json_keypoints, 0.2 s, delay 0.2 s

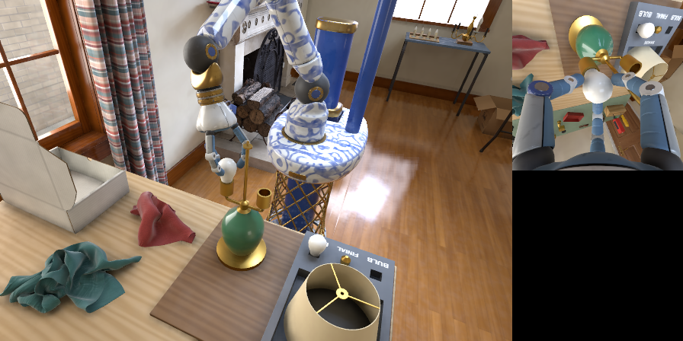R 499 -80 284, 16 34 -93, 41 83 37, 47, tips 0 -32 146, 27 16 147, -27 16 146. Base. Camera 1039 202 704, -76 -29 -58, -40 91 7
{"arm": {"points": [480.5, -119.8, 395.5, 485.6, -107.5, 271.6, 513.0, -51.7, 296.4], "thumb": [0.0, -31.6, 145.9], "index": [27.2, 16.2, 146.5], "middle": [-27.0, 15.6, 145.5]}, "base": [0.0, 0.0, 0.000]}

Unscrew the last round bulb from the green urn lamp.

{"arm": {"points": [464.4, -108.3, 396.4, 473.7, -100.2, 272.2, 522.6, -58.5, 297.8], "thumb": [0.0, -32.5, 145.9], "index": [28.2, 17.2, 146.5], "middle": [-28.0, 16.6, 146.6]}}
